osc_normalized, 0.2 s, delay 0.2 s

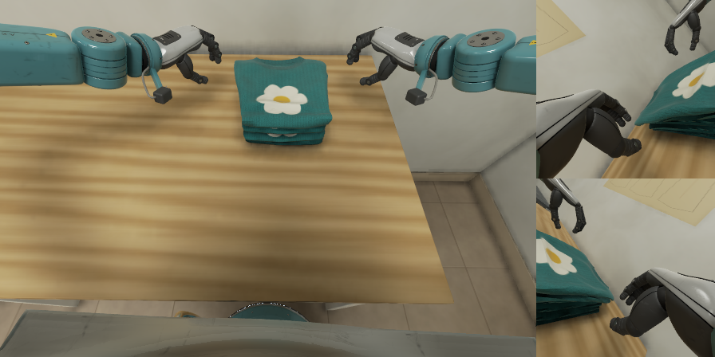R 661 -176 923, 39 30 -87, 70 52 49, 37, tips 15 21 124, 21 73 126, 4 73 125. L 649 158 924, 42 -26 -87, -73 47 -50, 36, tips 15 -21 125, 21 -73 125, 4 -73 126. Base. Camera 166 3 1270, 51 2 -86, 5 -100 0

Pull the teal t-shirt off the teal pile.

[0.082, 0.051, -0.050, 0.058, -0.075, 0.023, 0.36, 0.001, -0.014, 0.001, 0.000, 0.012, 0.000, 0.000, 0.000, 0.000, 0.086, -0.037, -0.047, -0.048, -0.079, -0.026, 0.65, 0.003, -0.025, -0.005, 0.000, 0.022, 0.000, 0.000, 0.013, -0.005, 0.000, 0.000, 0.000]
